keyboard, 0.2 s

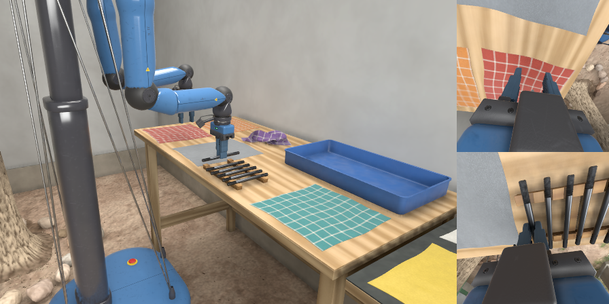R -19 426 1213, 0 100 0, 57 0 -82, 11. L -196 377 1565, -1 100 0, -84 -1 -55, 45. Base. Camera 478, 0 32 95, 100 -1 0

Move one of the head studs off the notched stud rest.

R> r2 w2 q2 x11
